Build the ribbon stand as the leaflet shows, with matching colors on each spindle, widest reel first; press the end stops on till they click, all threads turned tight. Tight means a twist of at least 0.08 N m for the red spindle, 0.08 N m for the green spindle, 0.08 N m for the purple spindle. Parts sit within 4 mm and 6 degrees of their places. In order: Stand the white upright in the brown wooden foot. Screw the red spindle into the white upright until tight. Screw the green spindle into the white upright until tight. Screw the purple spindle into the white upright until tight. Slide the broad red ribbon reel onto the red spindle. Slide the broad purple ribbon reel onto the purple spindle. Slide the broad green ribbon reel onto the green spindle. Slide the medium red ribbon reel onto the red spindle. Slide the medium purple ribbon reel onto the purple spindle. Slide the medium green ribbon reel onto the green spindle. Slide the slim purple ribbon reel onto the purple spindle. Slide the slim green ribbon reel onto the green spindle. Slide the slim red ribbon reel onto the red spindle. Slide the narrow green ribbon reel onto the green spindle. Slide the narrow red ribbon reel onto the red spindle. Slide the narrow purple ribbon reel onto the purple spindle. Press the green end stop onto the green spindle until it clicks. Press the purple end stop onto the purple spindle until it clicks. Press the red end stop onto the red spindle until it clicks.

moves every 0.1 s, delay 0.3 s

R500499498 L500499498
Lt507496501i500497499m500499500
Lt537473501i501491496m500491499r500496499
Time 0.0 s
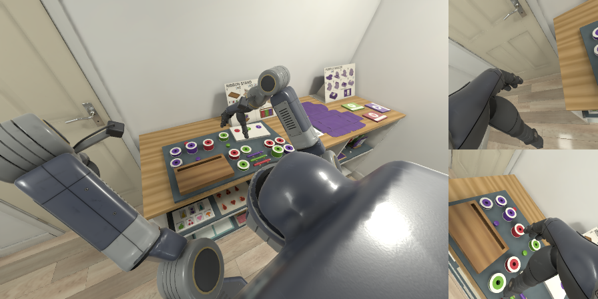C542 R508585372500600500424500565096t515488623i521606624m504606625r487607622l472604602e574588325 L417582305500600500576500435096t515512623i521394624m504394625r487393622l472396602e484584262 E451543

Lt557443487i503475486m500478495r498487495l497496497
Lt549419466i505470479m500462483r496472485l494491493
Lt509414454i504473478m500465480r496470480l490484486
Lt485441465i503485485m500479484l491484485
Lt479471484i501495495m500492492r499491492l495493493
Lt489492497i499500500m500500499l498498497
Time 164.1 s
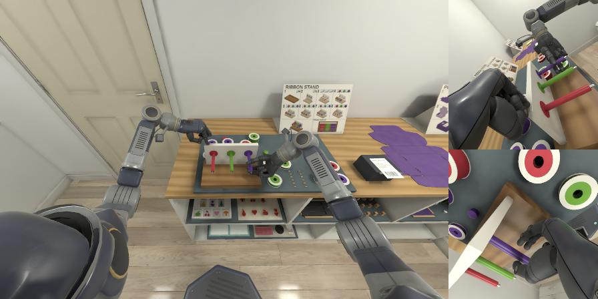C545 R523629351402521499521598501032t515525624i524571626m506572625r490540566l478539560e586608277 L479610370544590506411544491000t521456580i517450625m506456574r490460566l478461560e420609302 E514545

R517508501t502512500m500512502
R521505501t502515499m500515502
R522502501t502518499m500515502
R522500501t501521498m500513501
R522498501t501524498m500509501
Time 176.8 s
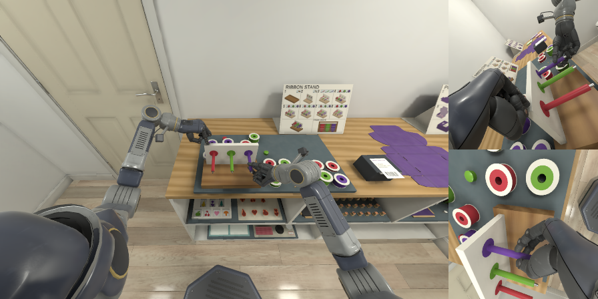C545 R527624350425516564521598501005t511535624i524555624m505556624r490541558l479540553e584624253 L479610370544590506411544491000t521456580i517449625m506456574r490460566l478461560e420609302 E514545

Rt511532484m500485492r500501499
hold
R498500500500499499500t508525490i498493497m499488494
R498499501500499495500t502509497i499498499m498495498
R498499501500499491500t499499500i500501500m499500500r500499501
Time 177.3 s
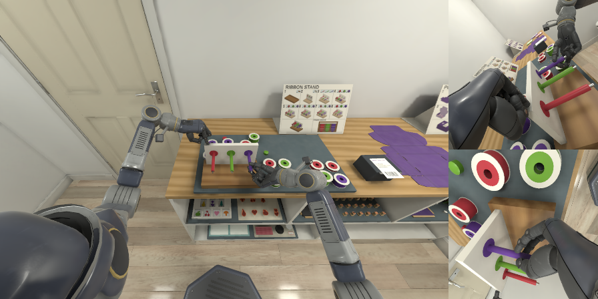C545 R528624350423499564500600501005t512536624i524554623m507557625r490542556l478541551e580627247 L479610371544590506411544491000t521456580i517449625m506456574r490460566l478461560e420609302 E514545

R498498500500500486500t499498500i500502500m500502500
R497498499500500481500t500497500i500503500m500503500e512489517
R497498499500500477500t500497499i500504500m499504499 Li500500499
R497497499500500474500t502495500i500508501m500505500r500500503l500500503
R498496499500500472500i500509501m500503500r500499503l500499503
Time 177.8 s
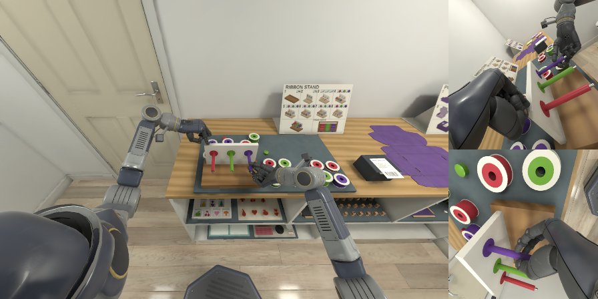C545 R528624350423509564512599501009t512533624i525556623m506559625r490541557l478541551e582626250 L479610370544590506411544491000t521456580i517450625m506456574r490460566l478461560e420609302 E514545

R498497499500500472500t502498501i499506502r499501505l501498506e506477534
R498497499500501474500t502500500i499500501r500499505l500499503
R498497500500501476500l500500503e489487528
R498498500500500479500r500499503l500500502
R498499500500500484500l501499503
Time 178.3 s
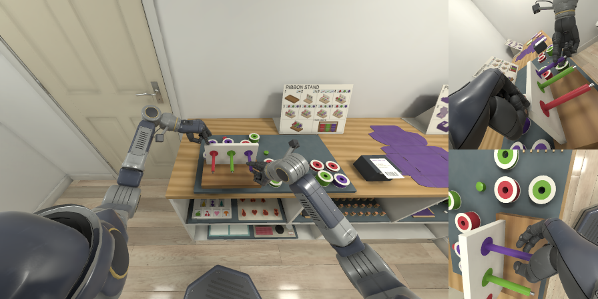C545 R527624349436543564557582502022t513528624i525566625m506564625r490541561l478540555e587616265 L479610370544590506411544491000t521456580i517449625m506456574r490460566l478461560e420609302 E514545

R500500500500501491500l501500502
R500500500
Rr500500501 Li500501499
hold
Rt500503500i500496500m501497500
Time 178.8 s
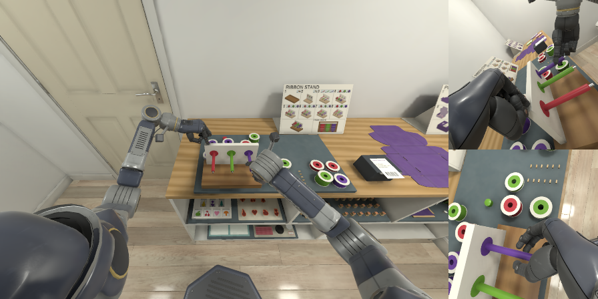C545 R527623349454561564581559502021t515529624i524564625m506564625r490540565l479539559e583610276 L479610370544590505411544491000t521456580i517449625m506456574r490460566l478461560e420609302 E514545

Rt500504500i500495500m501496500
R500500501i500495500m500496500
R500500502t500503500i500495500m500495500
Rt500503500i499500500m500495500
R500500501t500503500m500495500
R500500502t500503499i499496499m500498499
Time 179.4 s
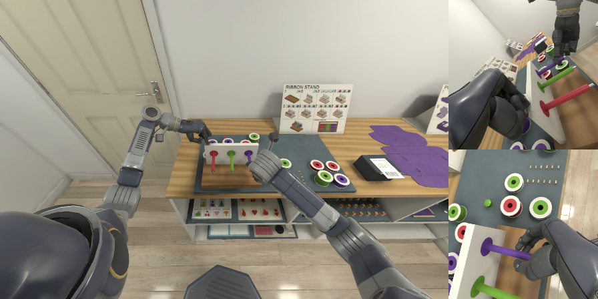C545 R527623349455561565581558501013t515532624i524560625m507561625r490540566l479540560e583610276 L479610370544590506411544491000t521456580i517449625m506456574r490460566l478461560e420609302 E514545

Rt502514495i499489497m499493496r500501498l500500498 Li500502499
R500500502500500501500t503521491i498486495m499490494r500500497
R500501502500500507500t503523491i498486495m499489494r500500497l501500497
R501502501500500514500t503525489i497485494m499488494r500500497
R502502501500499521500t504528487i497484493m499487493r500500497l501500498
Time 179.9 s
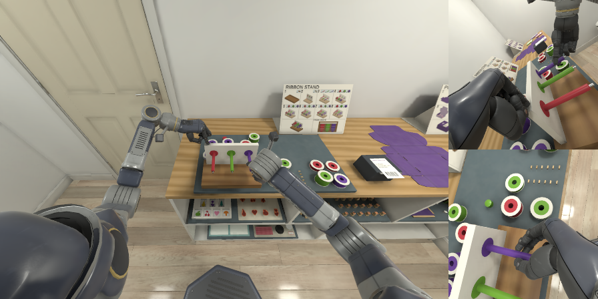C545 R527623350455562564581558501009t515535624i524558626m506558625r490540566l479540559e583610277 L479610370544590506411544491000t521456580i517449625m506456574r490460566l478461560e420609302 E514545

R502503501500499526500r500500497l500500498
R502504501500499528500t506529487i497485494r500500497l500500498e501520467
R501504500500499529500t507530486i497487495r500500497l500500498e498519467
R501503500500499529500e493518469
R500503500500499527500r500501498l500501498
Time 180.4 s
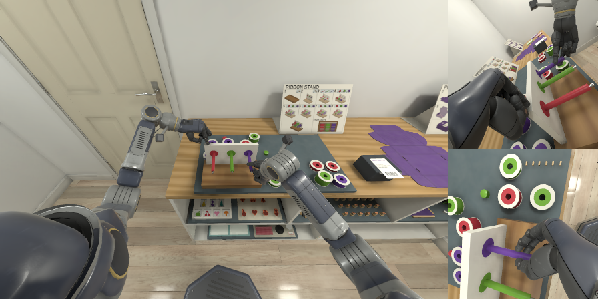C545 R527624350436542564556583501006t512535624i524556624m506556624r490540561l479540555e584619263 L479610370544590506411544491000t521456580i517450625m506456574r490460566l478461560e420609302 E514545

R500503500500499525500
R499503500500499522500 Li500501499
R498502500500500514500t510531486i497490496r500501499l500501499
hold
Li500500499
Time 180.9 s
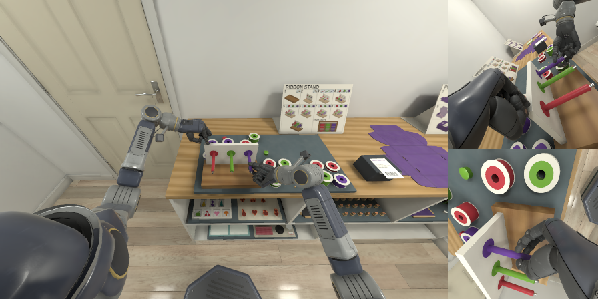C545 R528624350423509564512599501006t511535624i524554624m506557624r490540558l479541552e580626250 L479610370544590506411544491000t521456580i517450625m506456574r490460566l478461560e420609302 E514545

Rm500486493r499501499
R497500500500499499500t507523491i498492497m500489495
R497500500500499495500t501508497i499497499m499496498r500501500
R497499501500499491500t498499500i500501500m499500500r501499501
R496498500500499486500t498497500i500502500m499501500
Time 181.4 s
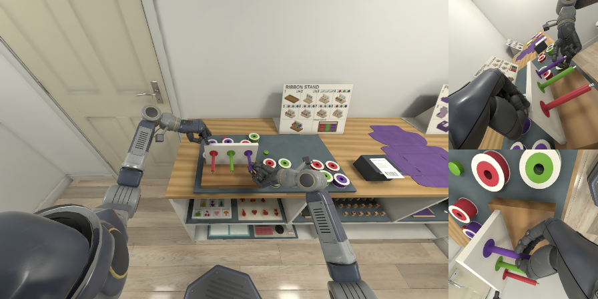C545 R528624350423499564500600501006t513535624i523554624m506558625r490541557l478542551e578628247 L479610370544590506411544491000t521456580i517450625m506456574r490460566l478461560e420609302 E514545

R496498499499500481500t499496500i500503500m500502500e512490517
R496498499499500476500t499496500i500504500m500504499e514486523
R496497499500500473500t501496500i500506500m500505499r500499502l501498502e512483528
R497496499500500473500t502497500i500507500m501503500r499499506l501497503 Li500500499
R498497499500500473500i500506501l500498505
